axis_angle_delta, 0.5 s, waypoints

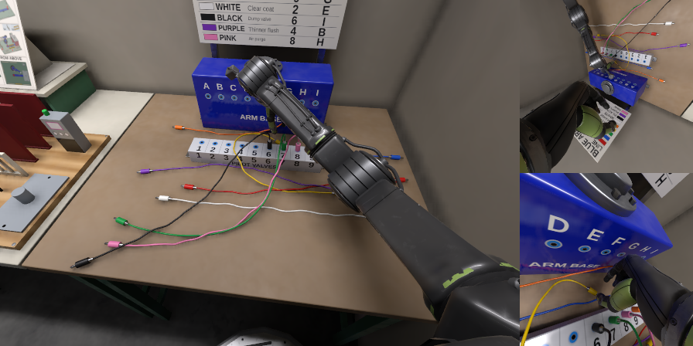R 651 -147 73, 0 -2 -100, 64 -77 2, 15, tips 15 26 124, 15 68 125, 7 43 74, -10 40 66, -22 40 59. L 634 164 483, 80 1 -60, 39 75 54, 15, tips 15 -26 124, 15 -68 125, 7 -44 74, -10 -40 66, -21 -39 59. Base. Head -8 49. Camera 102 -11 505, 65 -9 -75, -14 -99 0

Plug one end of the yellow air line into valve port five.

right position: 0.3 -0.1 -6.1; rotation: 0.20 -0.25 -0.95 4.1; gripper: 1.5; thumb: 0.0 0.0 0.0; index: 0.0 0.0 0.0; middle: 0.0 0.0 0.0; ring: 0.0 0.0 0.0; little: 0.0 0.0 0.0
left position: -0.2 -0.1 -0.2; rotation: -0.30 -0.08 0.95 0.1; gripper: 1.5; thumb: 0.0 0.0 0.0; index: 0.0 0.0 0.0; middle: 0.0 0.0 -0.1; ring: 0.0 0.0 0.0; little: -0.1 0.0 -0.1
base: 0.0 0.0 0.0
